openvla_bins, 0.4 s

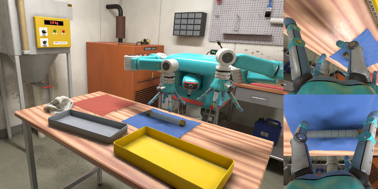R 134 59 1106, -4 96 28, -11 -28 95, 126, tips 0 -72 123, 95 0 110, 0 71 123, -96 0 109. L 331 52 898, -4 96 28, -65 19 -74, 42, tips 0 28 123, 93 0 111, 0 -28 123, -93 0 111. Base. Camera 450, 4 -96 -28

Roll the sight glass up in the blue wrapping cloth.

99 115 169 126 174 142 202 128 137 128 128 128 128 128 118 128 128 128 128 128 141 178 128 125 127 86 128 128 128 128 128 128 128 128 128 128 128 128 128 128 128
